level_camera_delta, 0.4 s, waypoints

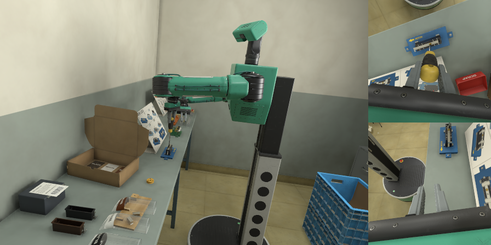R 39 461 1711, 5 67 -74, -100 1 -6, 19. L -48 388 1403, 0 100 -1, -58 -1 -82, 31. Base. Camera 623, 3 27 96, 100 -9 0

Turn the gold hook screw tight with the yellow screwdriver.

R500500499500500500500 L498499498501392501490 B500500500
